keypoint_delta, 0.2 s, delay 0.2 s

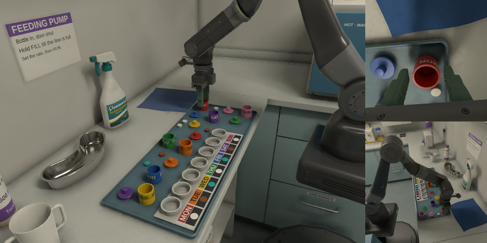R 60 452 963, 0 100 0, 44 0 90, 49. Camera 1371, -2 49 87, 100 5 0

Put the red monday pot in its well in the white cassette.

R501500500504500512492500486
